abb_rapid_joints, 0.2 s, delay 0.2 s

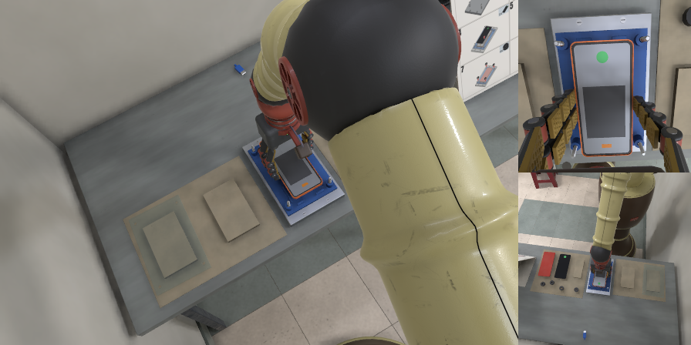R joints 37 32 29 86 -1 33 -9, 507 -357 68, -1 0 -100, -46 -89 1, 73. Torso joints 330. Base. Camera 237 -27 900, 33 -29 -90, -82 -55 -13
MoveAbsJ [36.8,31.8,29.2,86.1,-0.5,33.2,-8.7], vmax, fine, tool0;
g_MoveTo 73.5;
Set_torso [330.0];
Set_base [0.0,0.0,0.0];

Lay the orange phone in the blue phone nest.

MoveAbsJ [36.9,32.5,29.7,85.8,-0.1,32.2,-9.2], vmax, fine, tool0;
g_MoveTo 64.9;
